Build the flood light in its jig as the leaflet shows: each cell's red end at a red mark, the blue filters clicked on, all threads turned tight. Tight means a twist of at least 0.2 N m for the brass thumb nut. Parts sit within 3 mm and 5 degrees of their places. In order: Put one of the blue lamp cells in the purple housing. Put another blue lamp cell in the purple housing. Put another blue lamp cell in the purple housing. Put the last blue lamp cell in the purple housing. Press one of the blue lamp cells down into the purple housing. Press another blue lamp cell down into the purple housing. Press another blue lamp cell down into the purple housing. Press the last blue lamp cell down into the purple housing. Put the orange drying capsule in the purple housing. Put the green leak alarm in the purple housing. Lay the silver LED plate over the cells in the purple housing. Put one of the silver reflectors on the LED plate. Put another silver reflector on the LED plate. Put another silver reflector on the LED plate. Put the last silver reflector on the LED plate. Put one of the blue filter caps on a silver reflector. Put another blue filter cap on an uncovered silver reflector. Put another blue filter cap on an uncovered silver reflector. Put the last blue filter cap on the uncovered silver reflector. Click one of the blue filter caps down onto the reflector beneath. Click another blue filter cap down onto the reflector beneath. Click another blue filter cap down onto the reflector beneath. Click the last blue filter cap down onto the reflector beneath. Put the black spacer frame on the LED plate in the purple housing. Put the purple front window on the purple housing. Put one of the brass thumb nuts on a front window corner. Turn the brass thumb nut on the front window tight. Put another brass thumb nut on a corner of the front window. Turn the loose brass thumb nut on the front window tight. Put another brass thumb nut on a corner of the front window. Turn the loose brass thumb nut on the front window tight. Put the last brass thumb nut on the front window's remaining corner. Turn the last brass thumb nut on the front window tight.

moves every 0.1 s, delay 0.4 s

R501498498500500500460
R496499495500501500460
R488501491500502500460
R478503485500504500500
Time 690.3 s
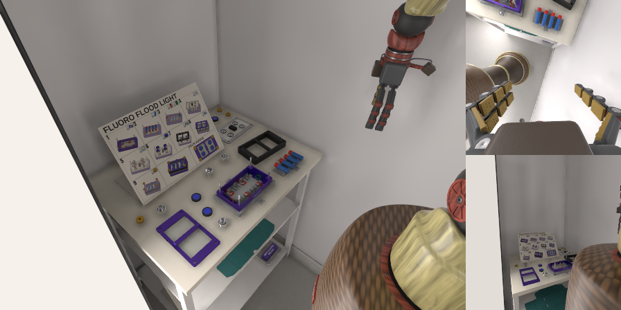C541 R608621428500600499538501592132e595480353

R469504480501505500500
R462508475500506500500
R458510472500507501460
R457512471500508501460
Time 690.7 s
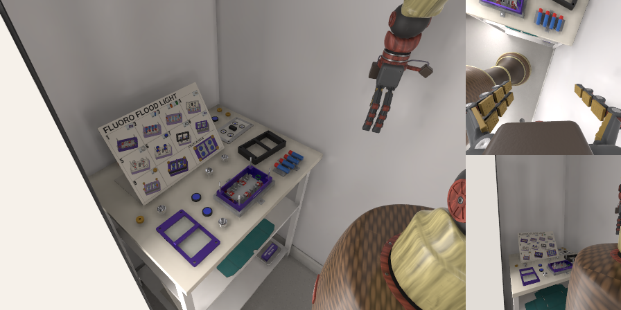C541 R604622426500600499540501592132e594479352

R457513471500508501460
R456515472500508501460
R456516472499508501460
R460516473499507501460
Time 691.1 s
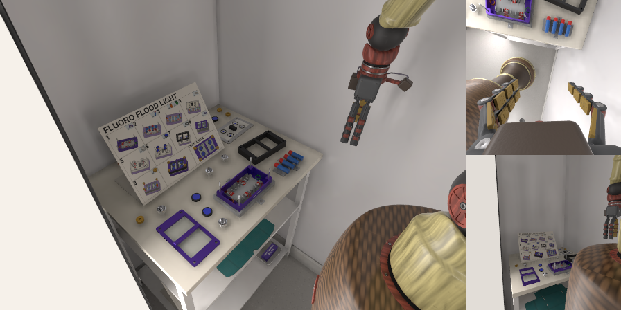C541 R588626415501600500549500587105e588478348

R465515477500506501460
R471513480500505502460
R475511483500504502467
R482508487500503501500
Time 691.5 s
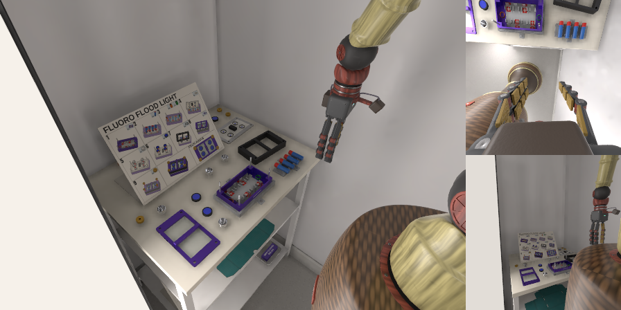C541 R569633403502600499559499581068e580478345

R488505491500502501500
R494502495
R498500497
hold
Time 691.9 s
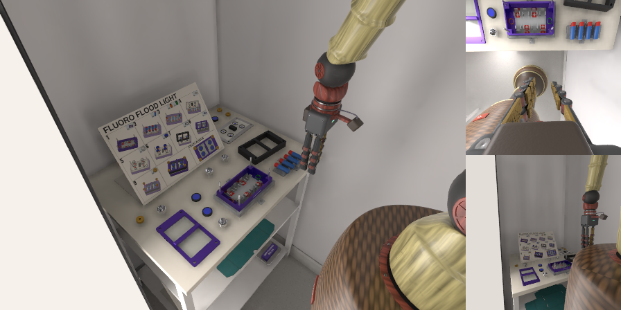C541 R557639396501600500565499576032e574480345

hold
R500498499500501500500
hold
B502496500
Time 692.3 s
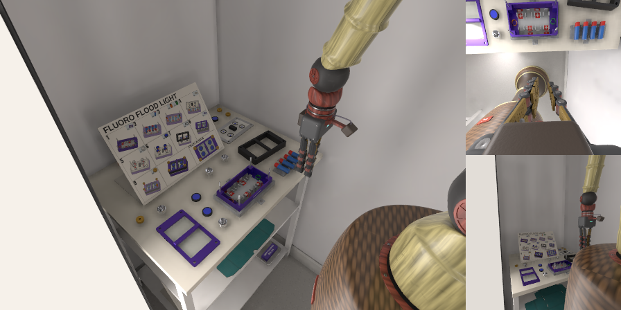C541 R555640394501600500566500575021e572481345

B507487500
B513476500
B519464500
B524455500
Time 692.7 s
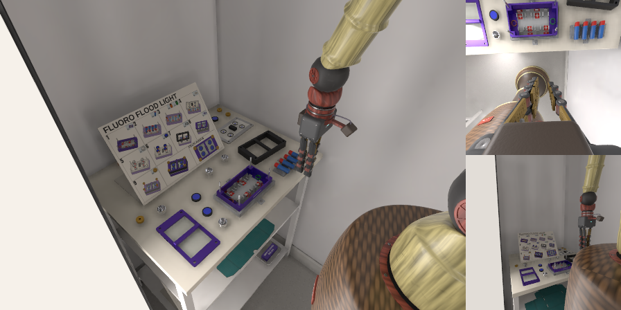C541 R554640394501600499566500575021e572481345

B528448500
B529446500
B529446500
R502498496 B527450500
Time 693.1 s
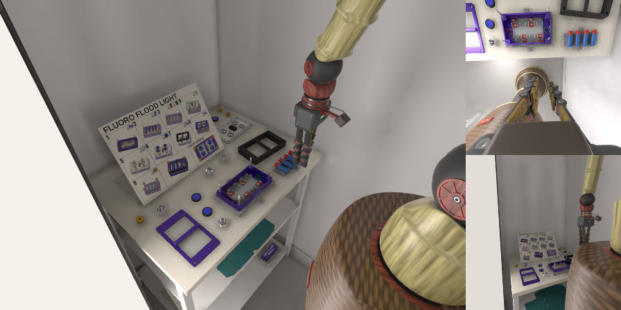C541 R553640407501600500566500575021e571481356

B523456500
B518466500
B512478500
B506490500
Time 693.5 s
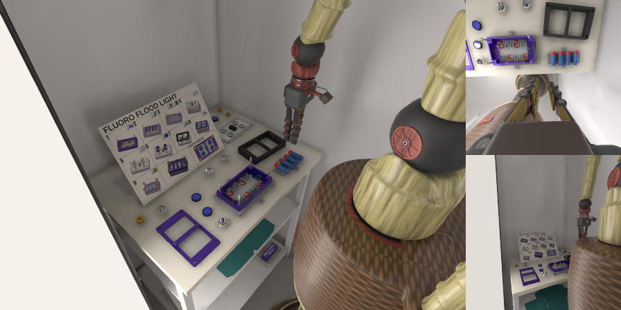C541 R550640434501600499566500575021e568481381

hold
hold
hold
hold
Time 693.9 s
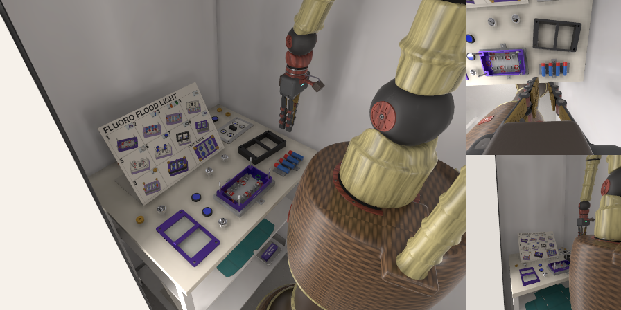C541 R549640448501600499566500575021e566480397

hold
hold
hold
hold
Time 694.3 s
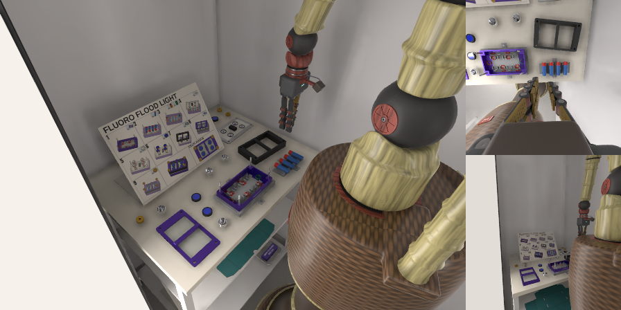C541 R549640447501600500566500575021e566480398

R501498498
R501502499e499505502
R500509500e499512502
R500518499e499519502
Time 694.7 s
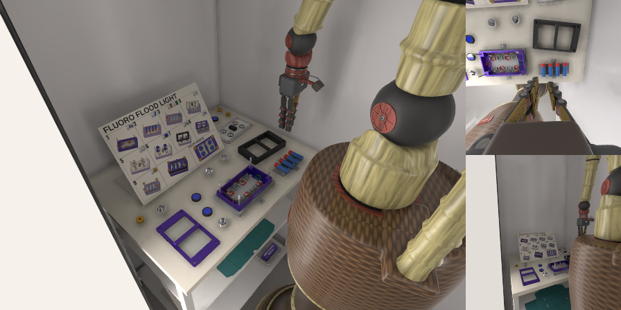C541 R549640448501600499566500575021e566481399

R500523498e498524503
R501526498e498525504
R501523498e499524503
R501520498e499522501
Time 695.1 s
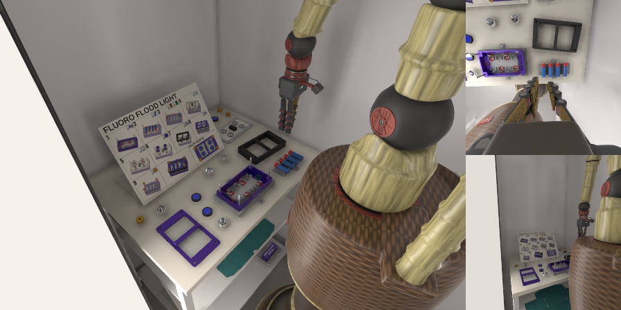C541 R549643448501600499566500575021e566483399

R501518498e499521500
R501519498e499521501
R501518499e499521501
R500516499e500520499
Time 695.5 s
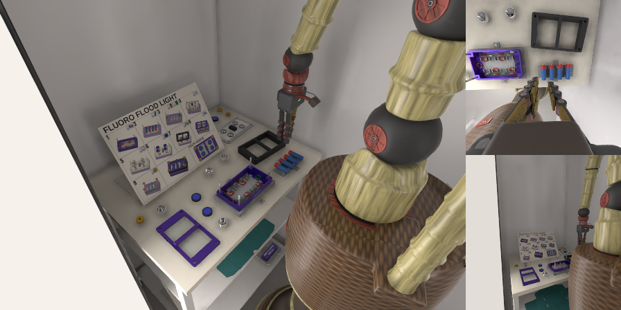C541 R549654448501600499566500575021e566493400

R500511499e501516496
Re500509497
hold
R501498499
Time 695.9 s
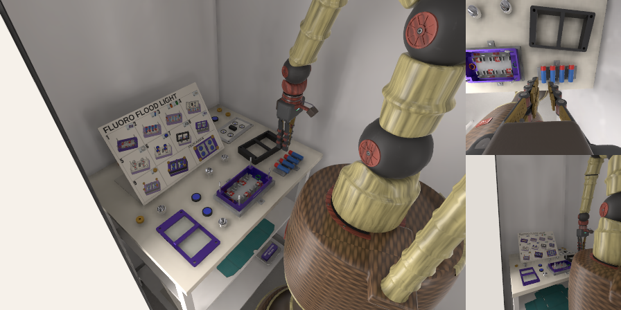C541 R549663448501600499566500575021e566502400

hold
hold
R501509499
R502519498
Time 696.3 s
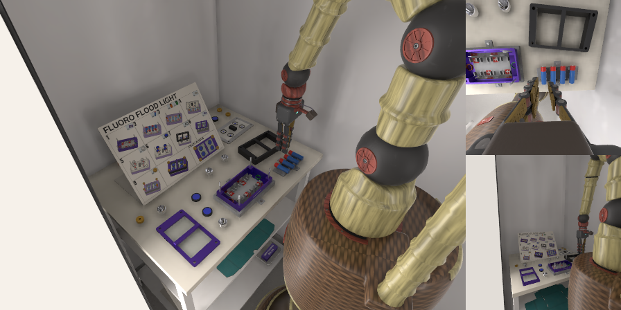C541 R549665448501600500566500575021e566506399

R503528498
R503529499
R502526498
R501519498
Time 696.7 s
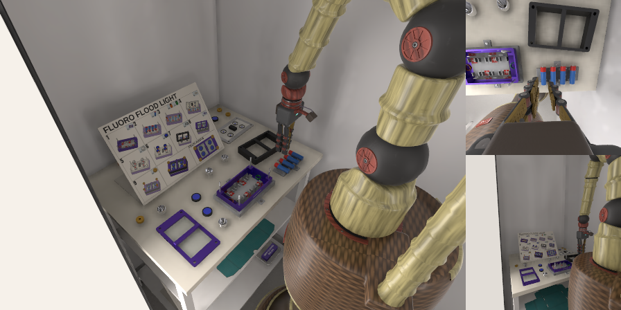C541 R549668448501600499566500575021e566506400

R501512499
R501508498
R501504499
R500502499
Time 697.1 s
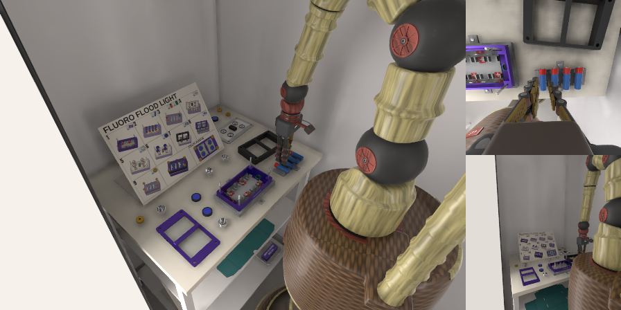C541 R550680448501600499566500575021e563514409

hold
hold
hold
hold
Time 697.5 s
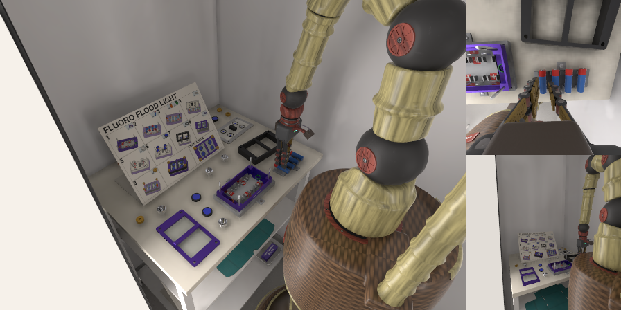C541 R550683448501600499566500575021e562517412

R501498498
R501497498
R501497498
R501498498
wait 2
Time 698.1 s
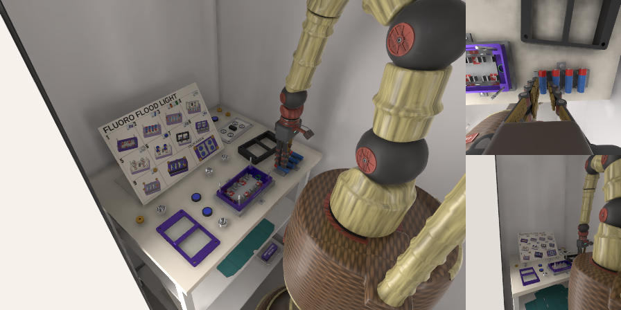C541 R550684448501600499566500575021e562517412

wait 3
R500505499
R500510500
R500511500
R500508500
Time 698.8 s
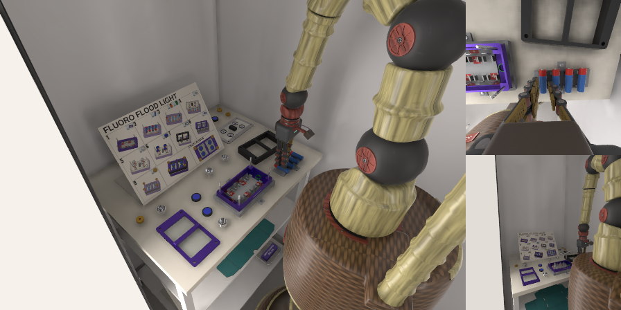C541 R550683447501600499566500575021e562517412

R500504498
R501501498500500500488
R501499499
hold
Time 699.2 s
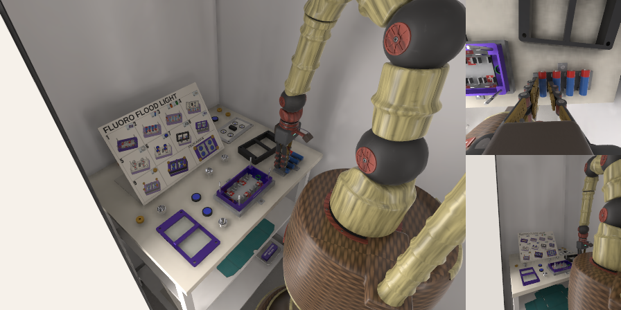C541 R550687448501600499566500575021e561520415

R500499499
hold
hold
hold
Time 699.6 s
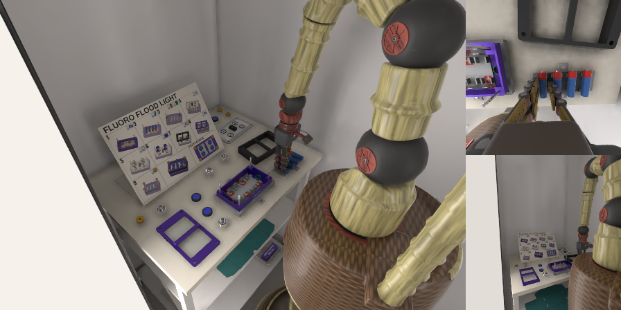C541 R550689448501600499566500575021e561521416

hold
R500489499
R498479497
R489469491
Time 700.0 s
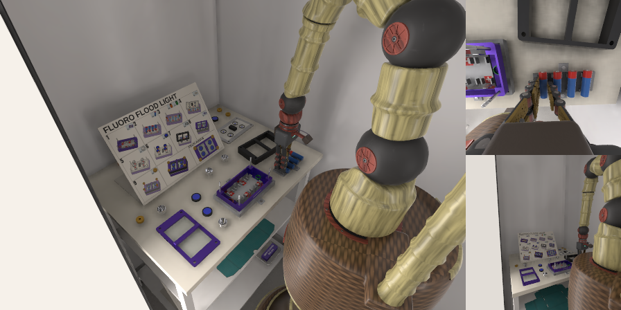C541 R550689448501600499566500575017e560521416

R480465484
R471461480
R466462476
R460471473
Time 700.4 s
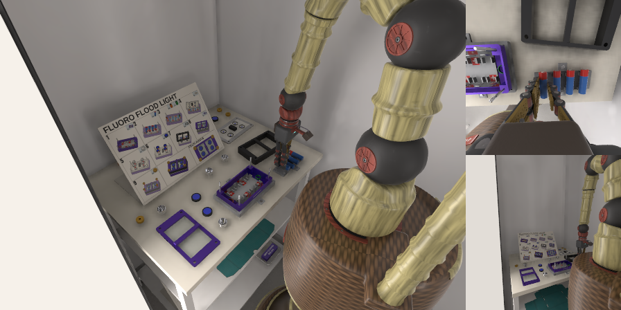C541 R549683447501600499566500575017e561518413

R457484470
R459503471
R464519474499501501500
R473527480
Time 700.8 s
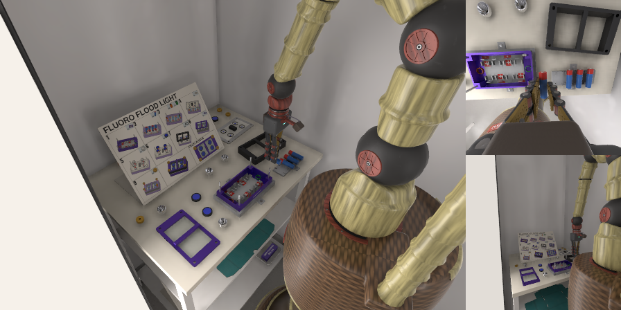C541 R536668438501600500566499575017e559508398

R480527486
R490523491
R496518495
R499513497
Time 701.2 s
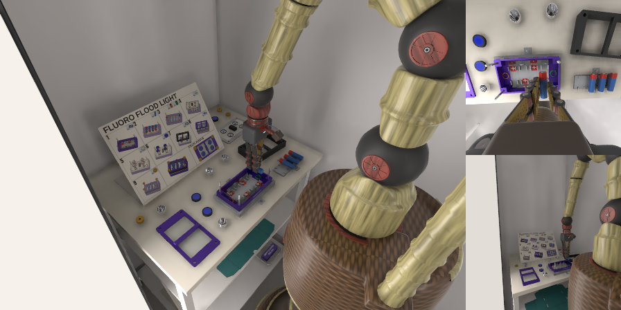C541 R520671427502600500567499574017e550508392

R500509499
R501505500
R501502500
hold
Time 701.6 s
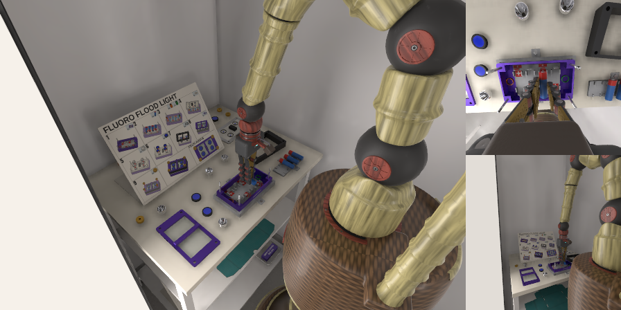C541 R515681424501600499567500574017e542514396

hold
hold
hold
hold
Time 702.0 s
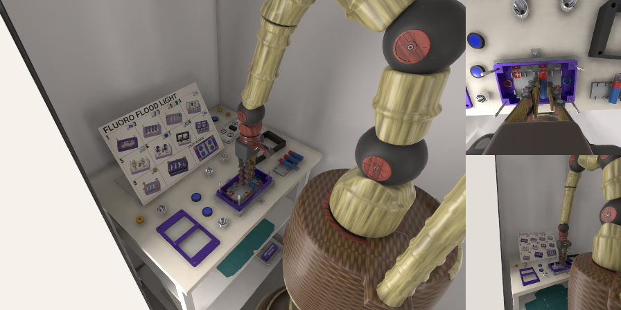C541 R515683424501600499567500574017e541517398

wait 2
R501501499500499500500
R502504500500498500500
R502505500
R501504500
R501504499
R501506499
R501508499
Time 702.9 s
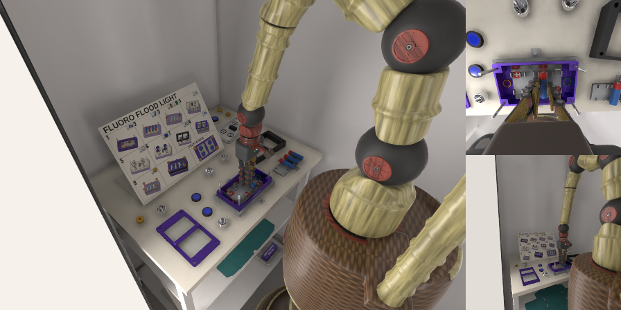C541 R515685424501600499566500576017e540517399

R501507499
R501505499
hold
hold
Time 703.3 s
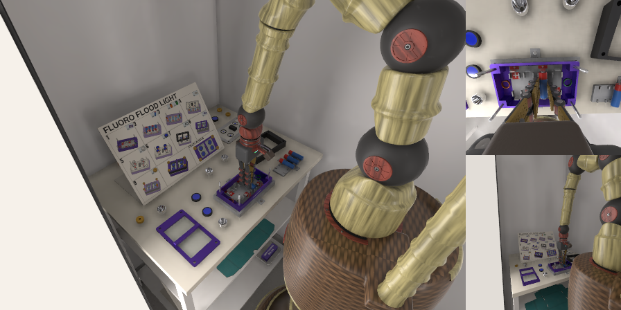C541 R515686424501600500566500575017e539519400

R501502499
R501500499500500500510
R501500499500500500505
R501499499
hold
